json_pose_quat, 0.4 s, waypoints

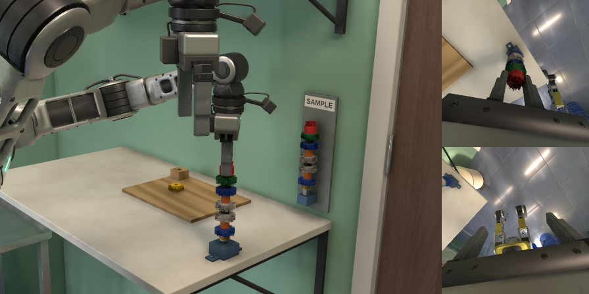R 382 -128 1226, 0 0 -100, 0 -100 0, 110. L 522 192 1042, 0 0 -100, -32 -95 0, 29. Base. Camera 225 -895 1402, 24 93 -27, 97 -25 3
{"right": {"position": [0.382, -0.128, 1.226], "rotation": [0.000, -1.000, 0.000, 0.000], "gripper": 0.110}, "left": {"position": [0.522, 0.192, 1.042], "rotation": [0.002, 0.987, -0.163, -0.001], "gripper": 0.029}, "base": [0.000, 0.000, 0.000]}

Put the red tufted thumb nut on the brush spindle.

{"left": {"position": [0.522, 0.193, 1.039], "rotation": [-0.003, 0.992, -0.128, -0.001], "gripper": 0.042}}
